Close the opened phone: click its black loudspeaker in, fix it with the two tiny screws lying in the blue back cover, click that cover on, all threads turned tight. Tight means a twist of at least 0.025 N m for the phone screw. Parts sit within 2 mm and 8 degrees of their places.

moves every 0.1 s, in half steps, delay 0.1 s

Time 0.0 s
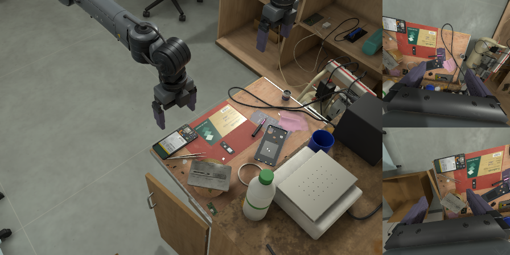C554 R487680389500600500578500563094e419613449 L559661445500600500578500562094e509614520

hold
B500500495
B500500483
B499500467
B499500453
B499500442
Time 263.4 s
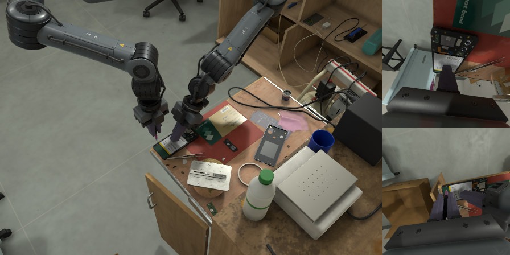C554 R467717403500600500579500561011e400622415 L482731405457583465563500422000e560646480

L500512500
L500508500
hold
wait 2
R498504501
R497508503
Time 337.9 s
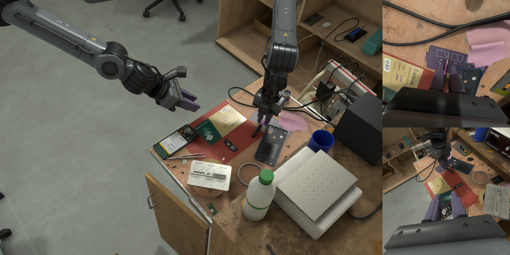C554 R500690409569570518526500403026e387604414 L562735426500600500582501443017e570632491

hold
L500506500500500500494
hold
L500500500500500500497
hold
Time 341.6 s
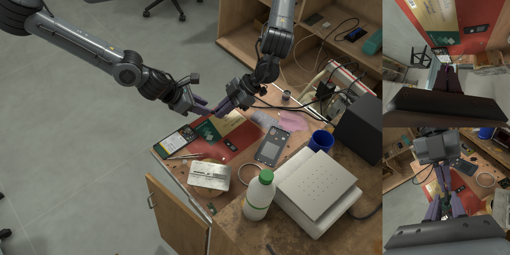C554 R510700412569570519526500403026e397612415 L518709414435574482527500404008e573631498

R520518504
hold
R499500498
R498500501500500500474
hold
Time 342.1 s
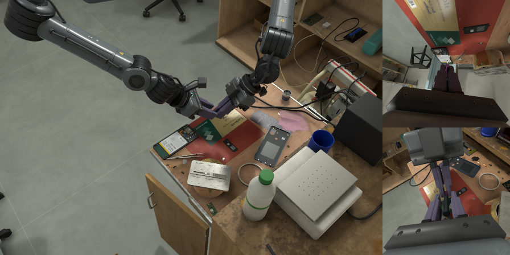C554 R514704413569570518526500403026e402616416 L518709414435574482526500404008e573631498

hold
hold
hold
hold
hold
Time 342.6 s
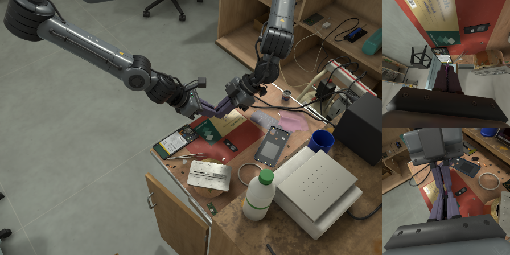C554 R514704413569570518526500403012e402616416 L517709414435574482526500404008e573631498

R500500500
hold
hold
L500500500500500500516
hold
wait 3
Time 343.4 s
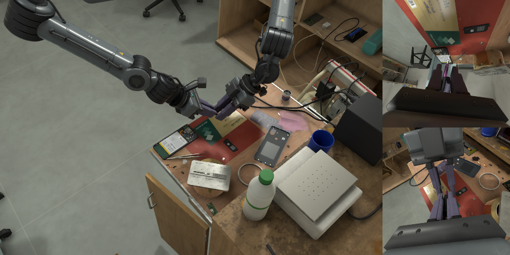C554 R514704413569570519526500403011e402616416 L518709414435574482526500404024e573631498

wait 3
L517480504
R496500498501502502500 L533462508
R479502494505514506500 L533464508
R459504485508526509500 L521478506
R446506480511532509500 L507490505
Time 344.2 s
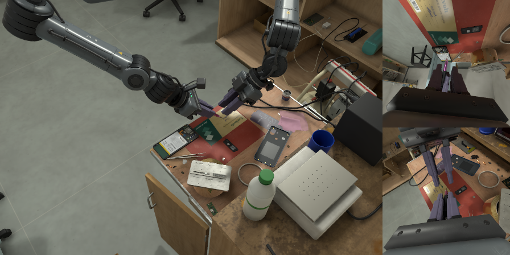C554 R512704413568571517522502402011e400615415 L523703415435574482527500404024e575629501

R443506483512532511500 L500498500500502500494
R447506484512532511500 L490504498499506496500
R449506483512532511500e468484496 L479510494499512490500
R446506483510532512500e469482497 L464518491498520486500
R446506483510532512500 L453522488499526483494
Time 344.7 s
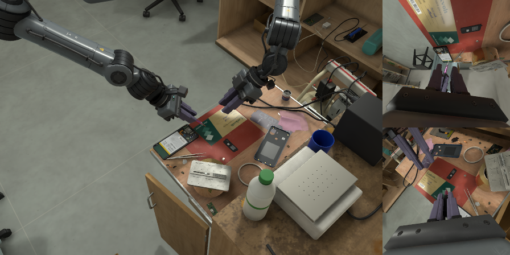C554 R497706408564577504490514401011e389612413 L522703415437576485522499402021e574628498

R446506483512532511500 L451522489499528480495
R446506483511532509500 L451522489499528480500e465488438
R447506484509532511500 L451522489497528481500e464484436
R446506486510532512500 L453522488496528480500e461488436
R445506484512534511500 L454524489498528479500
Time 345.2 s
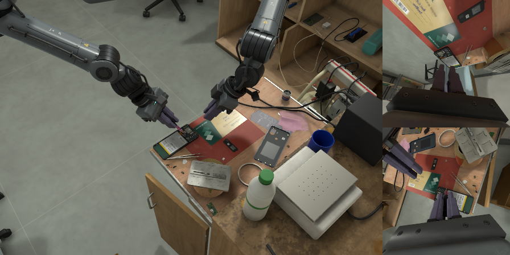C554 R482708403555583493458521411011e380610412 L508709412449586498495495400013e565625482

R445506484512532511500 L453522488499528480500
R446506486512532511500 L451522486497528481500
R447506484510532512500 L454522486496528480500
R446506486510532512500 L456522488498528479500
R444506487512532511500 L454520486499528480500
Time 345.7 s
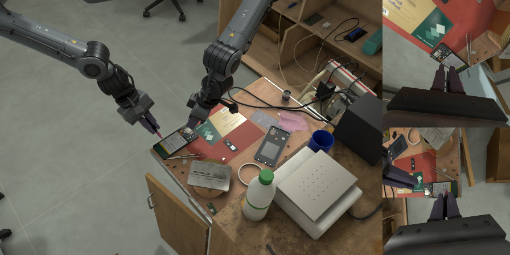C554 R467709399543589487431524432011e372609412 L495715409467594507467496406013e551624465

R443506485512532511500e481490503 L453520485497528481500
R446504486512532511500 L453522485496528480500
R446504486510532512500 L454520486496528480500
R444506487510532512500 L454520486497528481500
R446506488511532509500 L453520485499528480500
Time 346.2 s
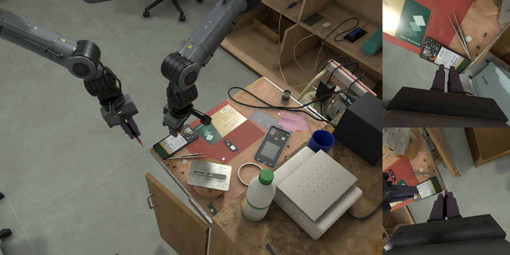C554 R451711395529595486411521460011e367607413 L482721405489599511442502418013e530623452

R444506487511534509500 L454520486497526481500
R444506487512532511500 L458522488496524483500
R446506488512532511500 L470524489497520484500
R446504488510532512500e491494502 L478524493499514490500
R446504488510532512500e494494502 L486526496500508494500
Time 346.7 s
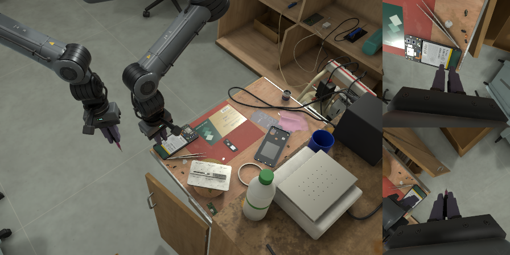C554 R436712392516598490401515492011e361608414 L471727401508599509426512434013e507624445

R447504487512532511500e491498502 L496528498
R446506488512532511500 L500528500
R446504488512532511500 L499516498
R450504490509530511500
R471502493505518506500 L502500499
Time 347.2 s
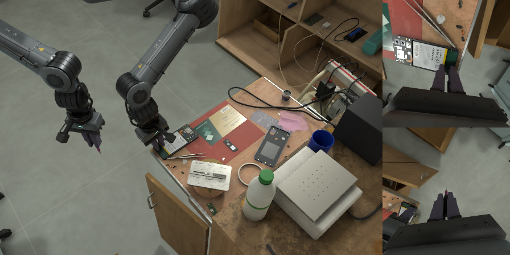C554 R420713389503600498403504524011e358607414 L469734401511599509424514437013e501629444

hold
R500500500
hold
hold
hold
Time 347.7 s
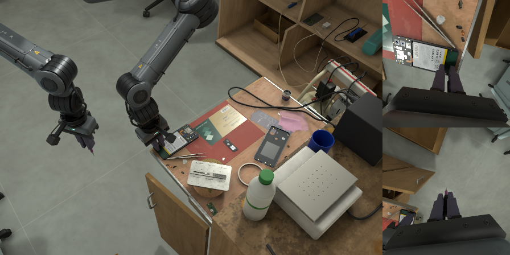C554 R416714388500600500405500532011e357608414 L469734400511599509424514437013e502629444

hold
L513488510500500500496
R504500502 L531476521e549472505
R521500506 L557480533e572468510
R539500512 L579490546
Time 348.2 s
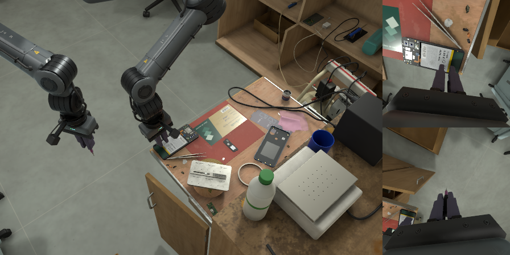C554 R417714388501600500405500532011e357608414 L474731403511599508424514437013e507626445

R564502519 L587494553500500500500
R586502527 L586496555
R596500529 L585494554
R596500529 L587494553
R596500529e588506502 L585496554e575480549
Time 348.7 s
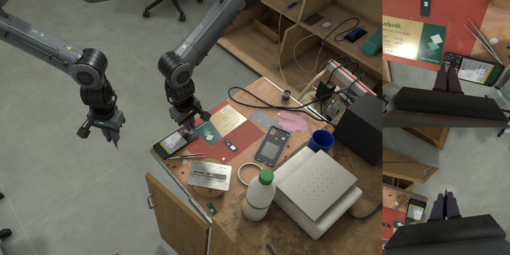C554 R438714394500600500405500532011e372610412 L498729418511599508424513437008e533620453

R596500529e590504507 L578496549e566480547
R596500529e590506513 L547496531
R590502526e581512515
R564508519
R536512511
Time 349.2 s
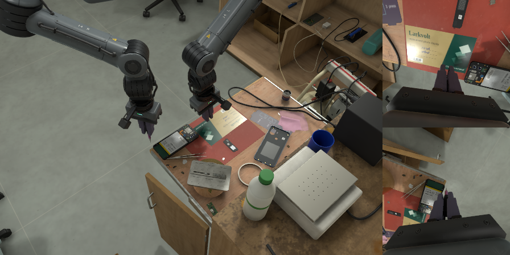C554 R464714402500600500405500532011e397612414 L511728426511599508424514437008e547617462

R517508504
hold
hold
R499500498
hold
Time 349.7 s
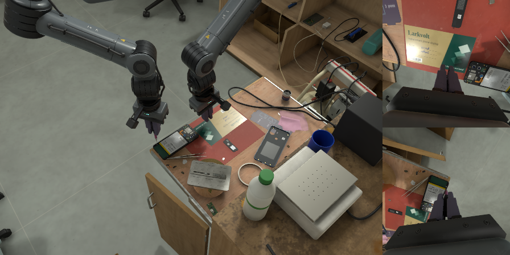C554 R467716403501600500405500532011e401614416 L511728426511599508424514437008e547617462

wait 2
R500506500
R499512498
R500512500
R500508500
hold
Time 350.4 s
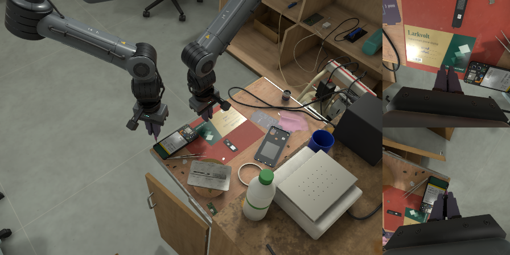C554 R467718403501600500405501532011e402615416 L511728426511599508424514437008e547617462

hold
hold
R500502500
R500506500
R498506501
R498506501500508500500
